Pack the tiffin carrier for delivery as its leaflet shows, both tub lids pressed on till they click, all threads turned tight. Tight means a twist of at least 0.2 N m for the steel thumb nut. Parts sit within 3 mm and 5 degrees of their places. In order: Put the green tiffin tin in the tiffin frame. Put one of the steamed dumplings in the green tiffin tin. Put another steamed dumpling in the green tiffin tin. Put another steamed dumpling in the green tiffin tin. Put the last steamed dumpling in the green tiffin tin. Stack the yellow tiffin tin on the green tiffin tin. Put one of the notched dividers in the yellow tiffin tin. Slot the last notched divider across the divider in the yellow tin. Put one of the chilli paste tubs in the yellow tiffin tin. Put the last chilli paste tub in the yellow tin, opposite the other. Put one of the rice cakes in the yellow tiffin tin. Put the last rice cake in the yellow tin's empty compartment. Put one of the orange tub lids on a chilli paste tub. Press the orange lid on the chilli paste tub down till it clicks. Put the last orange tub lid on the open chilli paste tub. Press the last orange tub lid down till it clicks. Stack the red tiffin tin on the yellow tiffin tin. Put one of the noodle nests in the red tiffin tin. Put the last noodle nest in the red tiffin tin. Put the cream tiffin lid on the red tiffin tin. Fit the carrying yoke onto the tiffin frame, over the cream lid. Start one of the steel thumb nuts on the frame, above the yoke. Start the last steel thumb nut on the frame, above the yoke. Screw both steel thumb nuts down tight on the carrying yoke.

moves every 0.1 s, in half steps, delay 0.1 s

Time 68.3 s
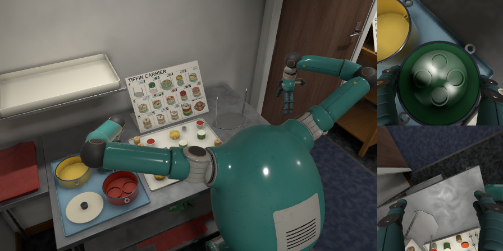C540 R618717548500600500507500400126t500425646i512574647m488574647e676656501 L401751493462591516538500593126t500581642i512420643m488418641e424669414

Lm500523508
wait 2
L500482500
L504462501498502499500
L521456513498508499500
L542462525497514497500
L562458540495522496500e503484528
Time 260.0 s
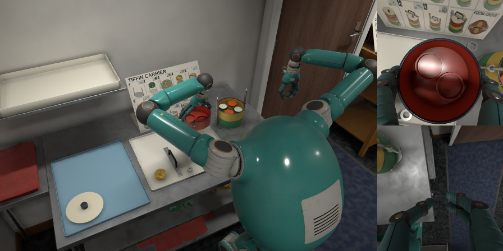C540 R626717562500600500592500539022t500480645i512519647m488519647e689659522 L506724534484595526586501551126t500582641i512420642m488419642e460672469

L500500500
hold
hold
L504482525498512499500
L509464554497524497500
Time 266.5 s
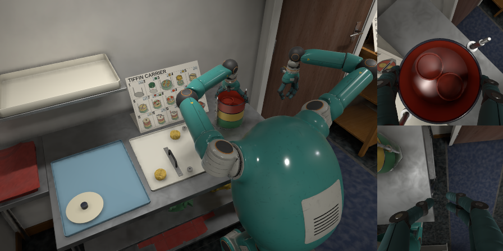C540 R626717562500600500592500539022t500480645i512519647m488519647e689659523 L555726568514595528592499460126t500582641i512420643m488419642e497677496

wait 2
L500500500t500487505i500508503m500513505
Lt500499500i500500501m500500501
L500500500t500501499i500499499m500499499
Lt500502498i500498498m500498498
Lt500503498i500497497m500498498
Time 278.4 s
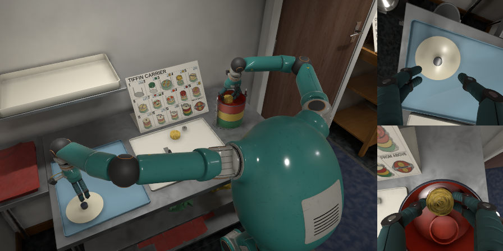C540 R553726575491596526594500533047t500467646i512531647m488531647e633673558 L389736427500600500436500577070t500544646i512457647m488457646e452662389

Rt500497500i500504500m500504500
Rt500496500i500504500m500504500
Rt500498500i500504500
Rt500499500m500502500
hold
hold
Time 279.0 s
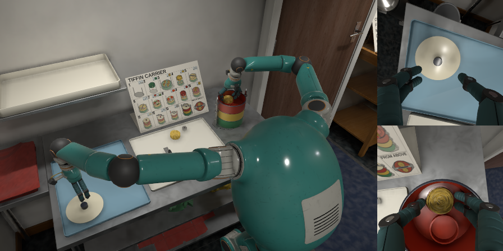C540 R553726575491596526594500533056t500463646i512536647m488536647e633673558 L389736427500600500436500577070t500544646i512457647m488457646e452662389

R500476500
R497452501
R481450500497504501500
R461460495495510502500t500499500i500501500m500501500
R434466490490516503500
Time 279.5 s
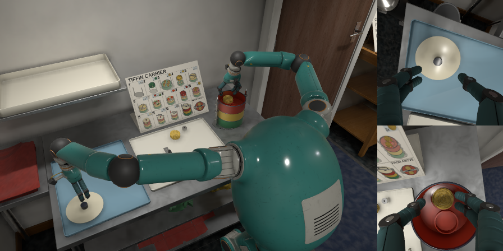C540 R550717575490596525595501531056t500463646i512536647m488536647e631670557 L390736427500600500436500577070t500544646i512457647m488457646e452662389

R410470486486522504500t500498500i500502500m500502500
R395484481484526505500
R391496473484528505500t500498500i500502500m500503500
R398514465484530505500t500498500i500502500m500502500
R404532459482530504500t500498500i500502500m500502500
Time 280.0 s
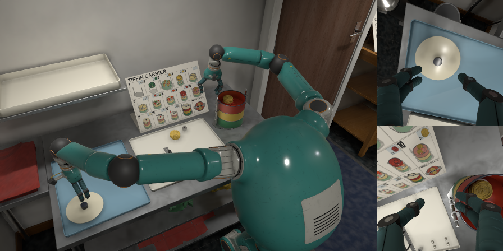C540 R524713569491599513599508508060t500461646i512538647m488538647e605669555 L389736427500600500436500577070t500544646i512457647m488457646e452662389

R413548453482530502500i500502500
R421556446484532503500t500498500i500502500m500502500
R428560439484534503500i500502500m500502500
R433560437485534501500t500497500i500503500m500503500
R434562433484534499500t500498500i500502500
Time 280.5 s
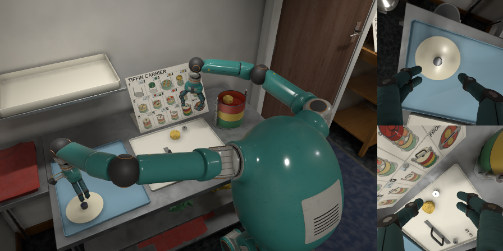C540 R501727554490600499597509475065t500458646i512541647m488541647e582677545 L389736427500600500436500577070t500544646i512457647m488457646e452662389

R434560433484536499500t500498500i500502500m500502500
R437556438485534499500
R443550444488530498500
R455540457491524497500
R467526472494516498500
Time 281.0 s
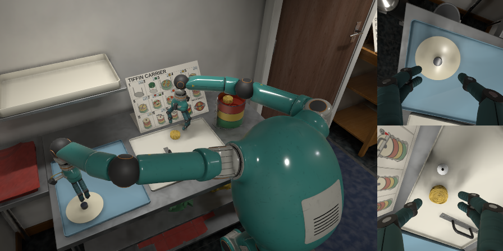C540 R484743537490599488584501446069t500456646i512543647m488543647e563685529 L389736427500600500436500577070t500544646i512457647m488457646e452662389

R483512488
R494504498
hold
hold
hold
R501510503t500503500i500498500m500498500
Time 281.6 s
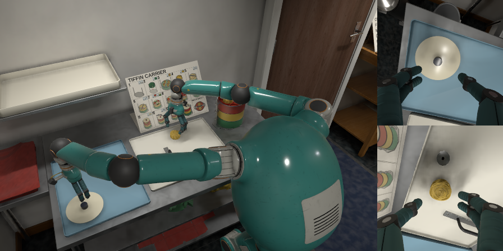C540 R480745535490599486582500442069t500456646i512543647m488543647e558687521 L389736427500600500436500577070t500544646i512457647m488457646e452662389

R502522505497500501500t500505500i500497500m500497500
R501528504t500501500i500499500m500499500
R501528503t500504500i500496500m500496500
R500528500t500502500
R500524500t500503500i500498500m500498500
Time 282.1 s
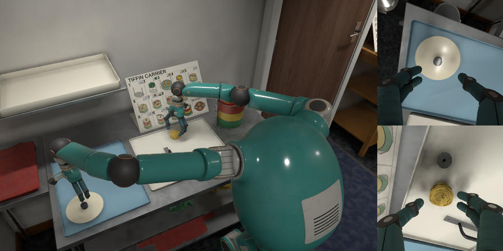C540 R481751536490598485582500442064t500459646i512541647m488540647e558690521 L389736427500600500436500577070t500544646i512457647m488457646e452662389

R500514500t500501500
Ri500499500m500499500
hold
Rt500504500i500496500m500496500
Rt500511500i500488500m500488500
Rt500503500i500497500m500497500
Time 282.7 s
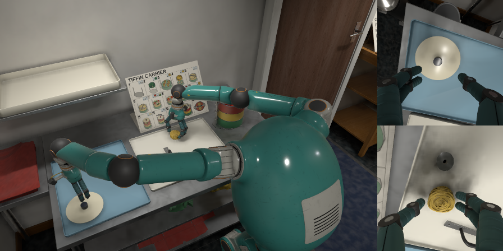C540 R481754536490598485582500442058t500462646i512537647m488537647e557692520 L389736427500600500436500577070t500544646i512457647m488457646e452662389

Rt500502500i500498500m500498500
Rt500503499i500498499m500498499
Rt500506499i500495499m500495499
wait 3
R503482499
R510464501500496500500
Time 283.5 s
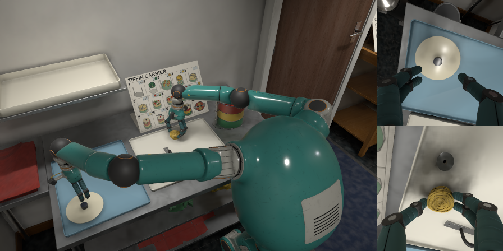C540 R481754536490598485582500442046t500468645i512531646m488532647e557692520 L389736427500600500436500577070t500544646i512457647m488457646e452662389

R532458507503486499500
R554458510503478499500
R575448515501470498500
R590436516501464498500
R595430514501462498500
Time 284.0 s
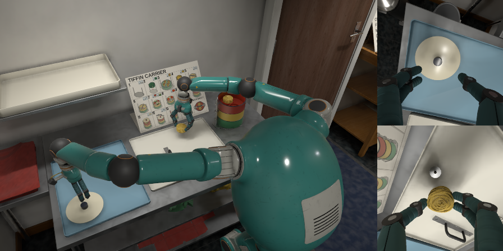C540 R492742538492599486590501456046t500468645i512531646m488532647e570687536 L389736427500600500436500577070t500544646i512457647m488457646e452662389

R594428509501460498500
R594426509499460497500
R593428513499460497500
R595432520498460499500
R596438529498458499500
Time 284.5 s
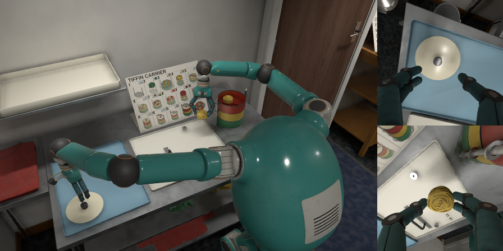C540 R518723541499599486600500491046t500468645i512531646m488532647e592678551 L389736427500600500436500577070t500544646i512457647m488457646e452662389

R598450540499458497500e579462521
R599460549499456497500e583456516
R597476557496456499500e585460510
R594494560496458499500e580482508
R575516551496466499500e563506507
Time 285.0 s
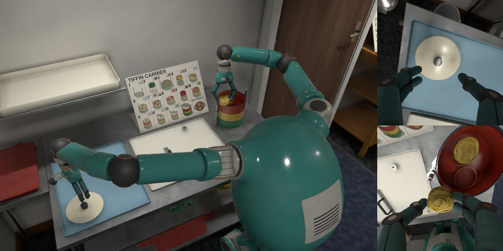C540 R546711552505599485595500531046t500468645i512531646m488532647e616668557 L389736427500600500436500577070t500544646i512457647m488457646e452662389

R555538538496476499500
R529546521498486499500
R510542508
R502526501
hold
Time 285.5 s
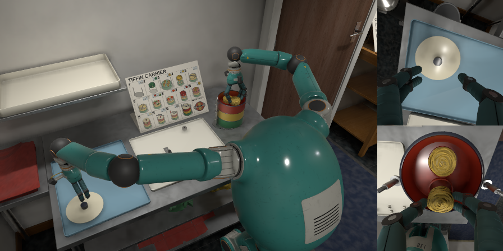C540 R559720560508598484587501550046t500468645i512531646m488532647e627672558 L389736427500600500436500577070t500544646i512457647m488457646e452662389

hold
hold
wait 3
R498514499
R497528501
R500530500
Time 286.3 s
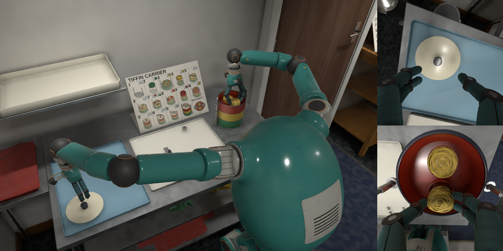C540 R559722560508598485587501549046t500468645i512531646m488532647e627673558 L389736427500600500436500577070t500544646i512457647m488457646e452662389

R500524500
R500514500
Rt500504500i500498500m500497500
Rt500501500i500499500m500499500
Rt500499500i500501500m500501500
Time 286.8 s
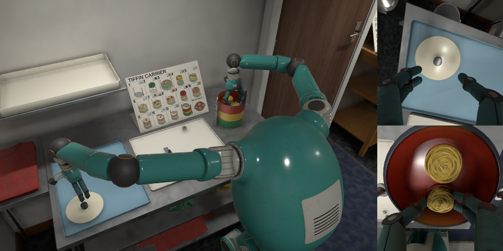C540 R559727560508598485587500549047t500468646i512531647m488532647e627676558 L389736427500600500436500577070t500544646i512457647m488457646e452662389

Rt500498500i500502500m500502500
Rt500497500i500504500m500504500
Rt500496500i500504500m500504500
hold
Rm500501500
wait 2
R500472500 L499498489497486501500t500498500i500501500m500502500
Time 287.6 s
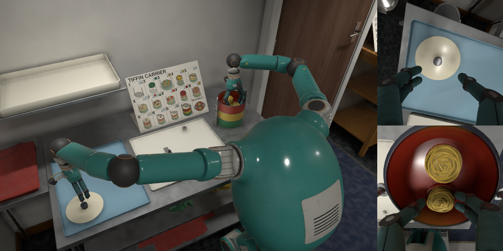C540 R559727560508598485587500549056t500463646i512536647m488536647e627676558 L389736427500600500436500577070t500544646i512457647m488457646e452662389

R504446501 L499498478496472501500t500493499i500506500m500506500
R527442501504500501500 L500502470493466502500t500495500i500505500m500505500
R556450502504502501500 L500512468491460501500t500495500i500505500m500505500
R587460505506502502500 L501524479489452502500t500498500i500501500m500501500
R611470504506502502500 L500536494487448506500t500493499i500506499m500506499
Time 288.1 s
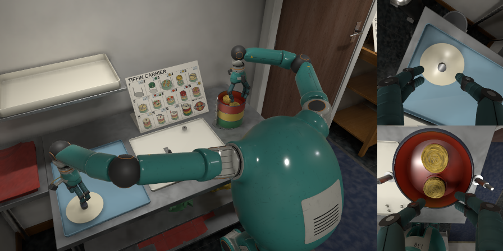C540 R565715560507599486587500549056t500463646i512536647m488536647e633670557 L389737421500600495419503558059t500538645i512462647m488462646e453661388

R620484503508504503500e624478464 L501536515487452506500t500497500i500503500m500503500
R623498504508506503500e624480452 L500528532490456505500t500495500i500505500m500505500
R621510504507506504500e623484439 L498520535492462506500i500504501m500504501
R621518504507506504500 L498514529494468506500i500502500m500502500
R617520504508506503500 L501504515497480503500t500491498i500507499m500506499
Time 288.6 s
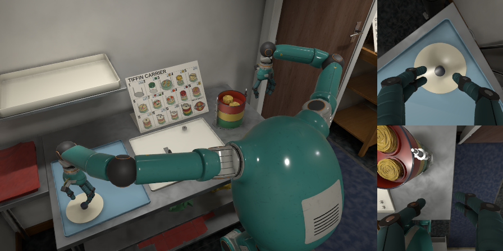C540 R597713561503600494589500545056t500463646i512536647m488536647e667665545 L389745426499599484402502518048t500532645i512467647m488467646e449667393

R608518505508506503500 L501500504t500498500i500502500m500502500
R585514504506504502500 Lt500494499i500506499m500506499
R556512502504502501500 Lt500504501i500499500m500499500
R527508501 Lm500499501
R508502501
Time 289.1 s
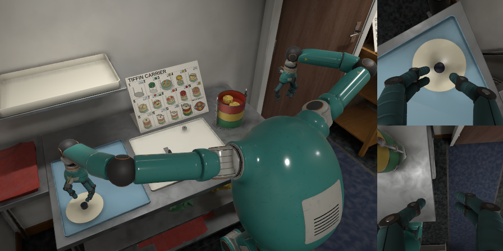C540 R623717562500600500591500541056t500463646i512536647m488536647e688660525 L389746427499598483400500509037t500527645i512472646m488472646e448668395

hold
hold
L500514494m500501499
L500530487t500497499i500502500m500504499
L500536487t500497500i500502501m500504500
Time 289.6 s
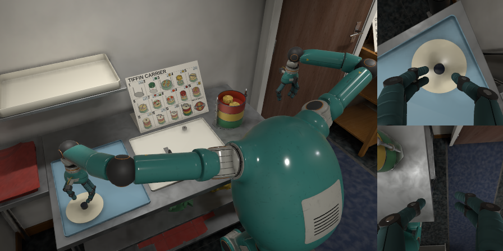C540 R624717562501600500591499541056t500463646i512536647m488536647e688659524 L389748426499598483400500509043t500531645i512470646m488471646e448668395

L501536492t500498500i500501500m500501500
L499532496t500494499i500504499m500504499
L498526499t500500501i500501500m500501500
L500516500t500496499i500504499m500504499
Lt500499501i500502501m500501501
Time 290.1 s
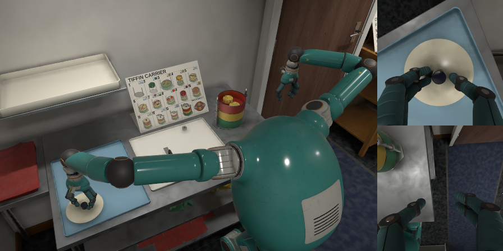C540 R624717562501600500591499541056t500463646i512536647m488536647e688659524 L389756425499598483400500509035t500526645i512473646m488475646e448671395

Lt500497499i500502500m500501500
Lt500493498i500504499m500505499
Lt500489497i500508498m500508499
Lt500490497i500508498m500509498
Lt500491498i500507499m500508499
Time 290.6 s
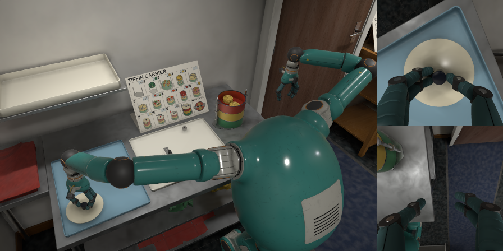C540 R624717562501600500591499541056t500463646i512536647m488536647e688660524 L389757425499598483400500509022t500519643i512480645m488480645e448671395

Lt500491498i500505499m500508499
hold
Lt500490497i500505499m500509498
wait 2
L502482501
L505466504500502500500
L519464517502510501500t500492497
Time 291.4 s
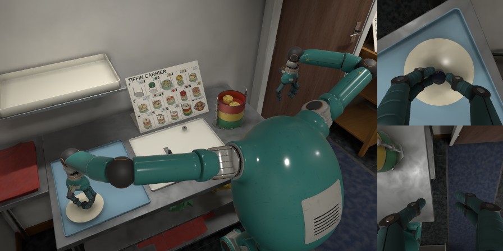C540 R624717562501600500591499541056t500463646i512536647m488536647e688660524 L389754425499598483400501510019t500518644i512482645m488480646e448671395

L541472533503520499500t500494498i500503499m500507498
L565472552501528496500t500492498i500504499m500508498
L582470564502534494500t500491497i500505499m500509498
L589468568504538495500t500489496i500506498m500510497
L590468569504540495500t500490496m500511497
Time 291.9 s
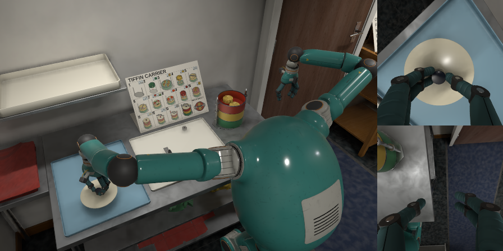C540 R624717562501600500591499541056t500463646i512536647m488536647e688660524 L405746438497599485406502534019t500518645i512482646m488480646e451664391

L592468570504540495500t500489496i500507498
L592470570504540495500
L592470570504540495500
L590470569504540495500
L590470569504540495500
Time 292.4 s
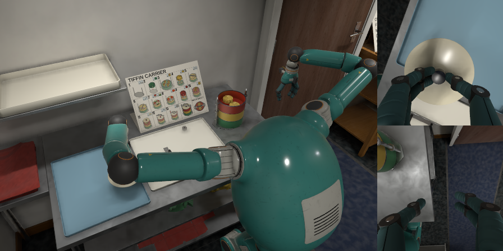C540 R624717562501600500591499541056t500463646i512536647m488536647e688660524 L431737457496599490426504567019t500517644i512482646m488481646e451662391

L593470568504540495500
L595472569503540497500e479522550
L594474566503540497500
L594472566505540498500
L594474564504540499500
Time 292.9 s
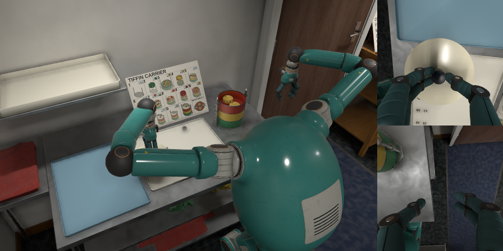C540 R624717562501600500591499541056t500463646i512536647m488536647e688660524 L458729476496600495457503590019t500517644i512482646m488481646e446668403

L594474564504540499500
L594474564504540499500
L596474565504540499500e503516609
L596472567504540499500m500512496e513508615
L596472567504540501500e522506615
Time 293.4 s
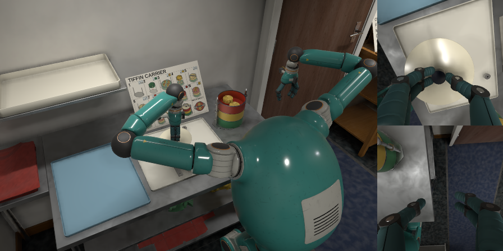C540 R624717562501600500591499541056t500463646i512536647m488536647e688660524 L482722492495600501491499600019t500517644i512482646m488481646e444675430

L594472566504540501500e535492614
L594470566504542501500e545470604
L593468568506542502500e553468599
L591468567505540504500e560460590
L589466568503540503500e568458585
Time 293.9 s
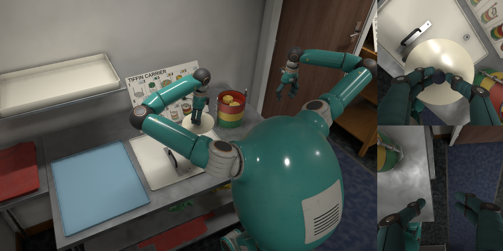C540 R624717562501600500591499541056t500463646i512536647m488536647e688659524 L512713513494600507534495594019t500517645i512482646m488481646e455671461

L588466570503540503500e572470580
L589468573503540503500e581480579
L588472575503540503500e585484572
L590478575502542505500e592486565
L588492577502542505500e594492558
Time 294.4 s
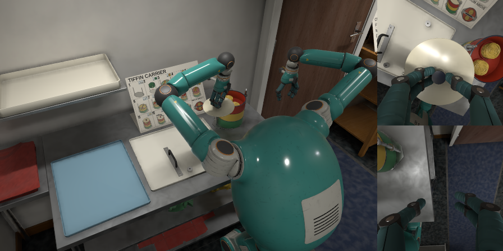C540 R624717562501600500591499541056t500463646i512536647m488536647e688660524 L537705533493599511568496574019t500517644i512482646m488481646e477662483

L588504577504540506500
L582526570504538506500
L568544559503532503500
L549546542502522501500
L529538525502514501500
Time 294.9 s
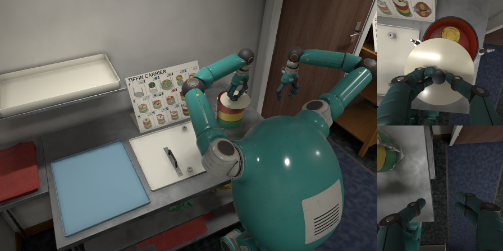C540 R624717562501600500591499541056t500463646i512536647m488536647e688659524 L559711551493599514589500546019t500517645i512482646m488481646e503664496

L511522512
hold
hold
hold
hold
